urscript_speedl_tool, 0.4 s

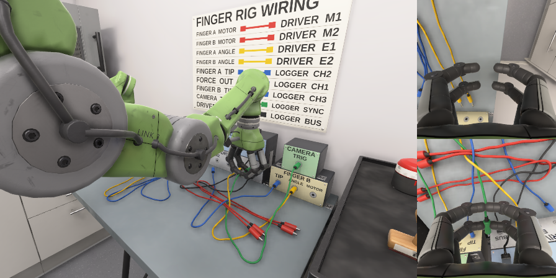R 110 297 550, 0 100 1, -62 0 79, 0, tips 18 -7 129, 18 4 129, -18 12 128, -18 -10 128. L -299 309 750, 0 100 0, -76 0 65, 21, tips 18 18 131, 18 -19 130, -18 -18 131, -18 18 131. Base. Camera 370, 0 32 95, 100 -1 0

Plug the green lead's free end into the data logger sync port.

speedl(in_tool([0.034, 0.142, -0.083, 0.02, 0.00, -0.39]), a=5) # right
rq_move(255) # right
set_thumb([0.000, 0.000, 0.000]) # right
set_index([0.000, 0.000, 0.000]) # right
set_middle([0.000, 0.000, 0.000]) # right
set_ring([0.000, 0.000, 0.000]) # right
speedl(in_tool([0.000, 0.000, 0.000, 0.00, 0.00, 0.00]), a=5) # left
rq_move(212) # left
set_thumb([0.000, 0.000, 0.000]) # left
set_index([0.000, 0.000, 0.000]) # left
set_middle([0.000, 0.000, 0.000]) # left
set_ring([0.000, 0.000, 0.000]) # left
set_base([0.000, 0.000, 0.000])
